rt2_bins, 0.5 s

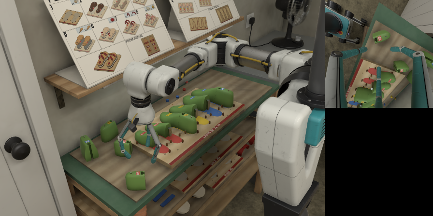R 465 79 113, 7 0 -100, 100 -5 7, 81, tips 0 -47 199, 41 24 199, -40 23 200. Base. Camera -148 606 785, 59 -61 -53, -74 -67 -5

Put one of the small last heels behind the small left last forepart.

0 127 151 119 128 138 30 135 128 128 128 128 128 128 128 128 128 128 128 128
